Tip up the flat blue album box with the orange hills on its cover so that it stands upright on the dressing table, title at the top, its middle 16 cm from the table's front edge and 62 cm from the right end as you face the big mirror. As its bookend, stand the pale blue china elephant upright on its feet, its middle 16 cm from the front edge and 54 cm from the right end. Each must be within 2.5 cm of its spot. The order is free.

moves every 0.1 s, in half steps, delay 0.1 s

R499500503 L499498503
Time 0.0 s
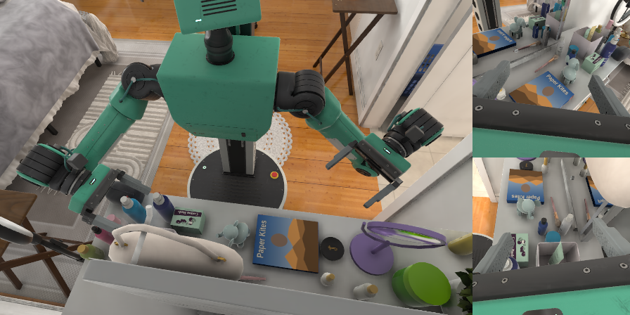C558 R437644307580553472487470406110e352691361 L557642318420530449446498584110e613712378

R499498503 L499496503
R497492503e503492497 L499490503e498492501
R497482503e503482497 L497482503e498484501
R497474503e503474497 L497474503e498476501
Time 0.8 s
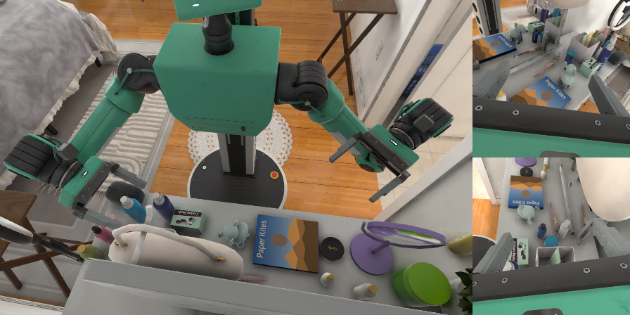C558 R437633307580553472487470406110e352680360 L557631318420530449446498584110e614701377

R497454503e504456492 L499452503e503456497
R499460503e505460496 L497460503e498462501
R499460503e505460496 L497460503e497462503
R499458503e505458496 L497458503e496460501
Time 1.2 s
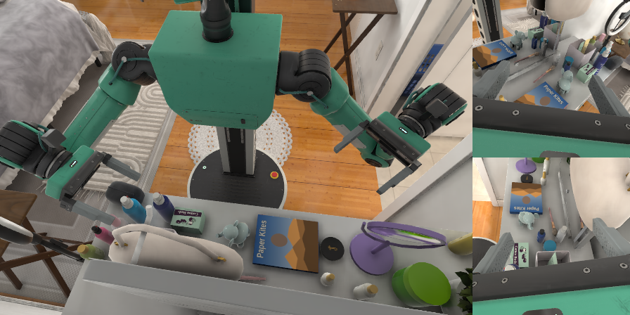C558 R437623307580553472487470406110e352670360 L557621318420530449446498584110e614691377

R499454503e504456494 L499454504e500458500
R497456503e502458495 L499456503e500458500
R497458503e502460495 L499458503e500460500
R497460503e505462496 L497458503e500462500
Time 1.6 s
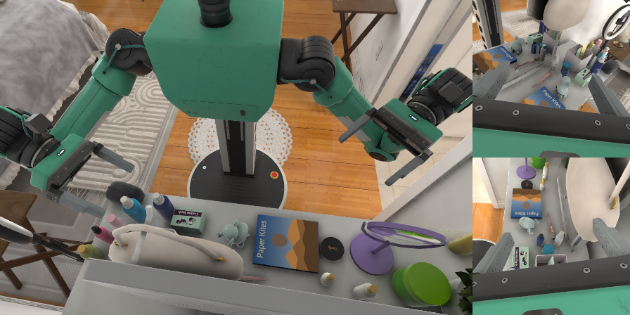C558 R437614307580553472487470406110e352661360 L557612318420530449446498584110e615681377

R499462503e505462496 L497460503e498462501
R499460503e504460494 L499458503e498462501
R497460503e505460496 L499458503e498462501
R497458503e505458496 L499458503e498460501
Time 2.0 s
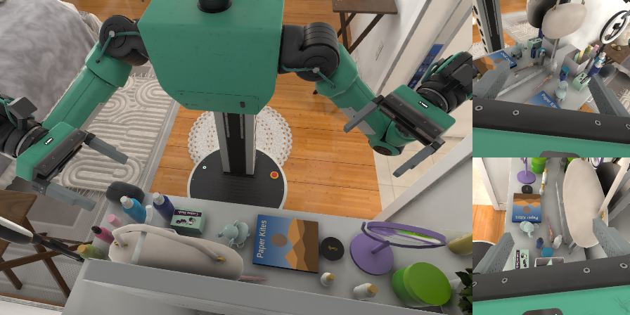C558 R437605307580553472487470406110e352652360 L557603318420530449446498584110e614672377

R499458503e504458494 L498458505e498460501
R499456503e504458494 L498456505e500460500
R497458503e504460494 L497458503e500460500
R497460503e504460494 L499458503e500460500
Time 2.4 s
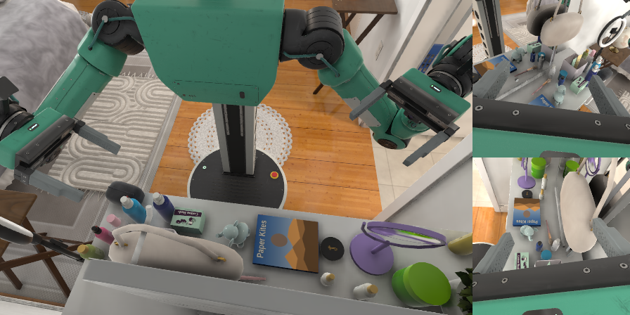C558 R437596307580553472487470406110e352642360 L557593318420530449446498584110e614663377

R499462503e503462497 L499460503e498462501
R499460503e505460496 L497460503e498462501
R497458503e504460494 L497458503e500460500
R497458503e504460494 L499458503e499460498
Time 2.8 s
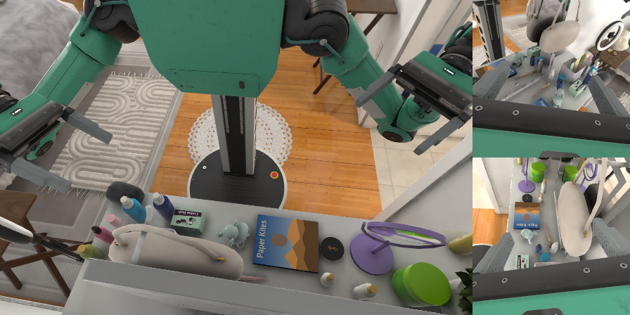C558 R437587307580553472487470406110e352634360 L557585318420530449446498584110e614654377

R497460503e505460496 L499458503e497462499
R498464505e504462499 L498462505e496464501
R498468505e504466501 L498466505e494468507
R499476503e506474500 L497474503e492476507
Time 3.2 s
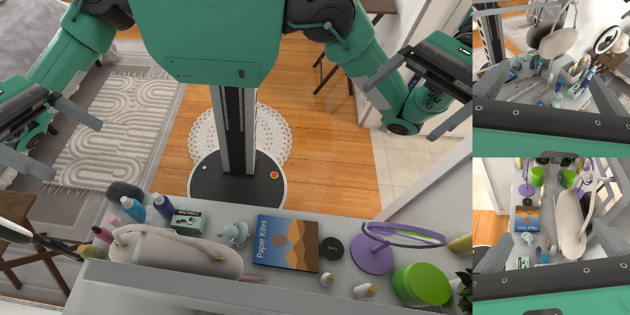C558 R437579307580553472487470406110e352625360 L557576318420530449446498584110e614646378

R499484503e506484498 L499484503e495486504
hold
hold
L497496503
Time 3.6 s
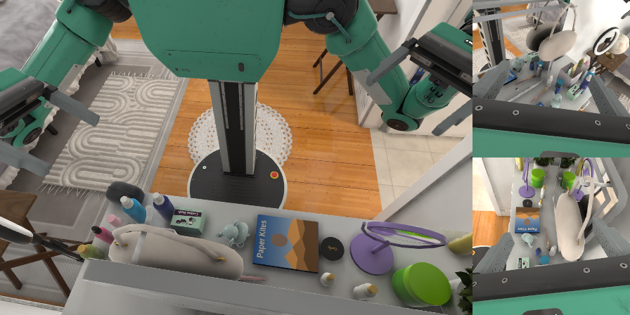C558 R437577307580553472487470406110e352623361 L557575318420530449446498584110e613644378

hold
R497498503
R497498503500500500476 L497498503500500500460
L495504498499500498460
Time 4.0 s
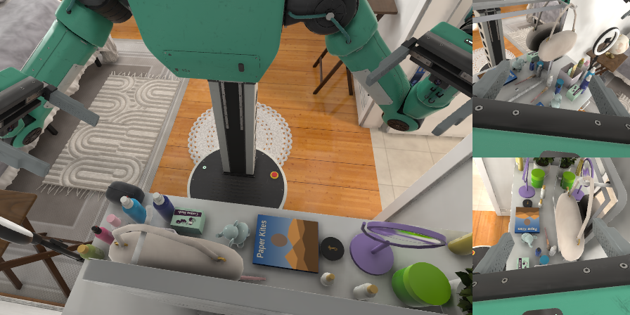C558 R437577307580553472487470406104e352623361 L557575318420530449446498584107e613644378

L493516486497502497460
L486534467493502494463
L480552450491502488500
R499502503 L475566443490502484500
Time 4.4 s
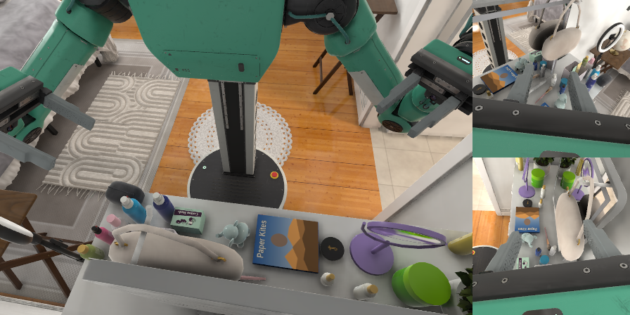C558 R437577307580553472487470406086e352623361 L554582310421532449447504585048e610647379

R499504504 L472576442487502483500
R509520507504506499500 L470584447485502482500
R521542511508512497500 L471588455482500481500
R535564515511518496500 L470590464481498477500
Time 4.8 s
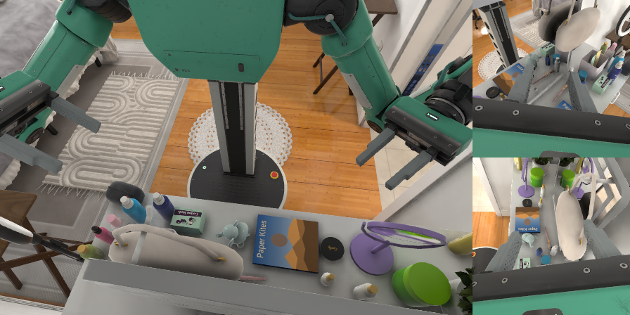C558 R440582308579553470482473405086e353626363 L548600297424537446450520584048e603654383

R545580518514524497500 L469594473481496477500
R552588515516526498500e530552523 L469598486478494476500
R555588512517526500500e538550512 L471598496477494477500
R559586510518524504500e544542499 L472596506476494475500
